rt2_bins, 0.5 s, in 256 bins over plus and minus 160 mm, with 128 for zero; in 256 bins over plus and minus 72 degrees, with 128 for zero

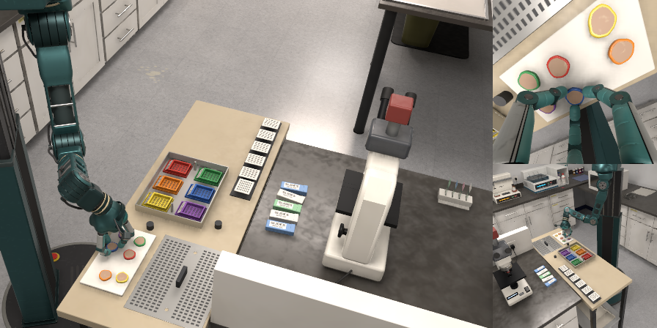R 187 -342 917, 0 0 -100, -100 3 0, 29, tips 0 -23 152, 20 11 152, -20 12 152. Base. Camera 240 -1376 2136, 22 72 -66, 97 -22 8

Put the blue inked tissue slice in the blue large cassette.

0 175 157 157 129 128 129 230 128 128 128 128 128 128 128 128 128 128 128 128
